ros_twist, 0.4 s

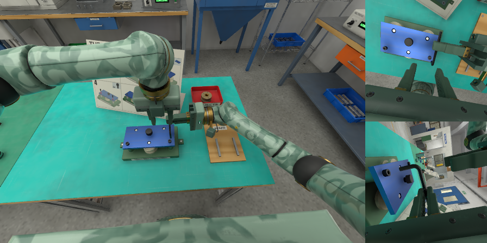R 451 21 134, -3 100 -3, -2 3 100, 6. L 404 40 196, 2 0 -100, -1 -100 0, 40. Base. Head -4 54. Camera 135 -5 555, 59 -4 -81, -7 -100 0

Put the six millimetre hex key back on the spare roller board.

right_twist: {linear: {x: -0.036, y: -0.076, z: -0.015}, angular: {x: -0.37, y: -0.38, z: 0.38}}
right_gripper: {position: 0.006}
left_twist: {linear: {x: 0.059, y: 0.201, z: 0.008}, angular: {x: 0.01, y: -0.32, z: 0.00}}
left_gripper: {position: 0.040}
cmd_vel: {linear: {x: 0.000, y: 0.000}, angular: {z: 0.000}}
head: {pan: 0.00, tilt: 0.00}
